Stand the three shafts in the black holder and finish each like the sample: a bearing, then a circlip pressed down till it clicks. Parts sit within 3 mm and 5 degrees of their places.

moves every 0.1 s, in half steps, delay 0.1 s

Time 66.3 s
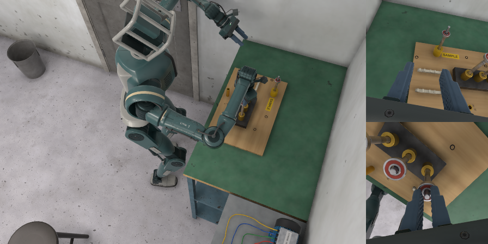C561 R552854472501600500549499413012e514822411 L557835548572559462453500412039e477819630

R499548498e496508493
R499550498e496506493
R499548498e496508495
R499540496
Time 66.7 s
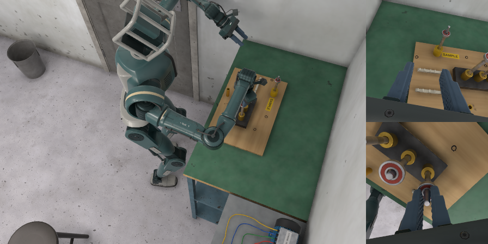C561 R552857472502600500549499413012e513821409 L557835548572559462453500412039e477819630

hold
hold
R499518498e499496498
R499494498e502472499
R501464498e501458498
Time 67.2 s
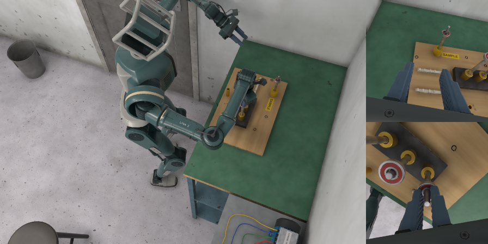C561 R552857472501600500549499413012e513819409 L557836548572559462453500412039e477819630

R500438500e500446500
R502446508e502452508
R508470521
R517488539
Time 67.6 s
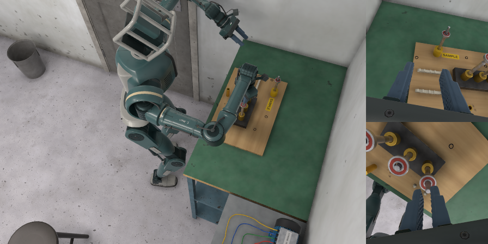C561 R552848472501600500549500413012e513809410 L557835548572559462453500412039e477819630

R523496552
R520506550
R515512537
R508520521
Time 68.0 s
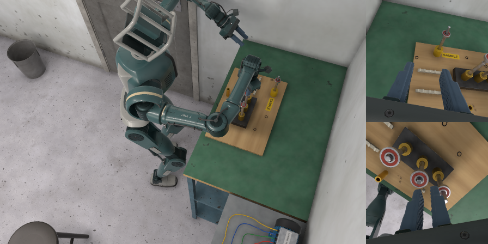C561 R556847482500600499549499413012e517808419 L557835548571559462453500412039e478820630

R504528507
R500530500
R499528498
R500526500
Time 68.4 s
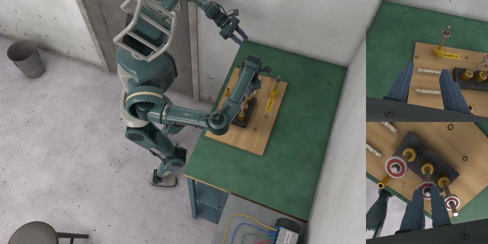C561 R557852484500600499549499413012e518810421 L557836548571559462453500412039e478820630

R500530500
R499538498
R499540498
R499540498
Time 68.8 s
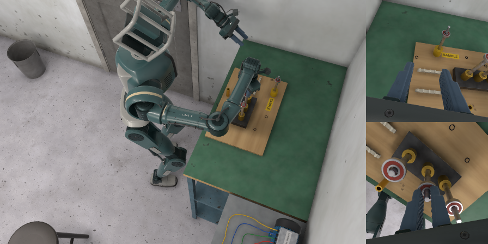C561 R557856485501600500549499413012e518812421 L557835548572559462453500412039e478820630

R499536498
R499538498
hold
hold
R501516498
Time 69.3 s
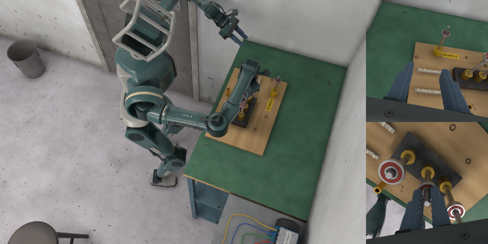C561 R557857485502600500549499413012e518813421 L557835548572559462453500412039e478820630

R501492498
R501464498
R501438502
R503446510
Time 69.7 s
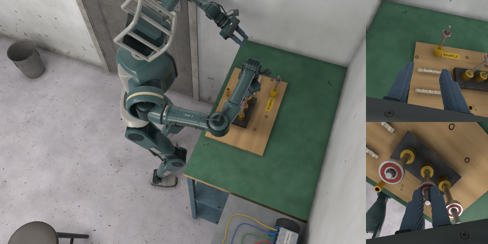C561 R557855484500600499549499413012e518811421 L557836548571559462453500412039e478820630

R508470521
R517488539
R523498552
R520506548
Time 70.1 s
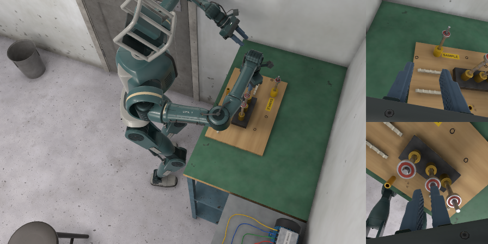C561 R559846489500600500549500413012e519807427 L557835548571559462453500412039e478820630

R515512537
R508520521
R504528505
R500530500
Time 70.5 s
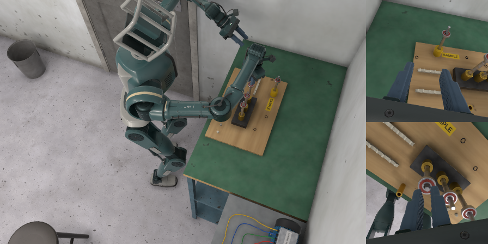C561 R562849497500600499549499413012e521807436 L557836548571559462453500412039e478820630

R500528500
R500526500
R499532498
R499540498
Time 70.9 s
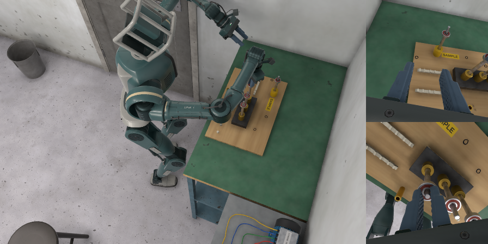C561 R562853497501600500549499413012e521810435 L557835548572559462453500412039e478820630

R499546498
R499548498
R499546498
R499538498
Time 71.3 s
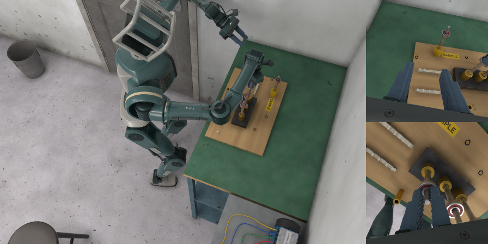C561 R562857497502600500549499413012e521812435 L557835548572559462453500412039e478820630

R501538498
hold
hold
R499514498
R501490498
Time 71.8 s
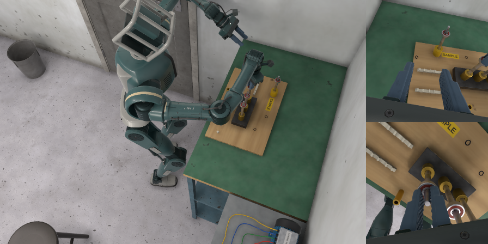C561 R562857497502600500549499413012e521812435 L557835548572559462453500412039e478820630

R502458493501496502500
R501428487500490500500
R503440468500474500500
R509464450500458500500
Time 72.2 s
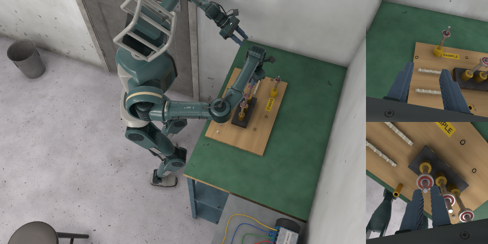C561 R563847495501600500554499416012e521808434 L557835548571559462453500412039e478820630

R510484439500450500500
R510490439500448500500
R509496437500446500500
R509500437500446500500
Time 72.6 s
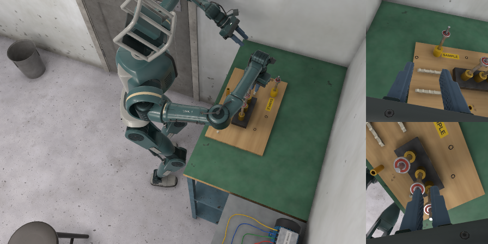C561 R565844482501600500581499441012e519806426 L557835548571559462453500412039e478820630

R511506437500448500500
R510512439500448500500
R508540446500454500500
R506570455500460500500
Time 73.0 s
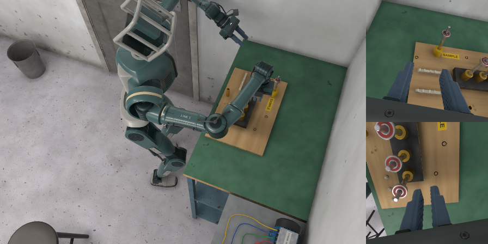C561 R567846469501600500597499477012e516807416 L557836548571559462453500412039e478820630

R506590463500468500500
R504600470500476500500
R503604474500478500500
R504600476500478500500
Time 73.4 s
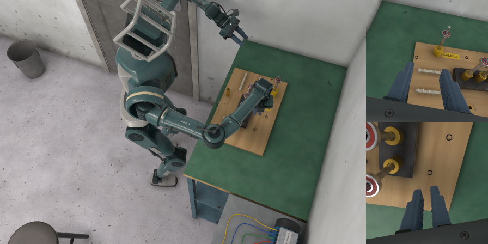C561 R568866461501600500600499499012e513816410 L557836548571559462453500412039e478820630

R504598478500482500500
R503592482500486500500
R501572489500492500500
R499548498
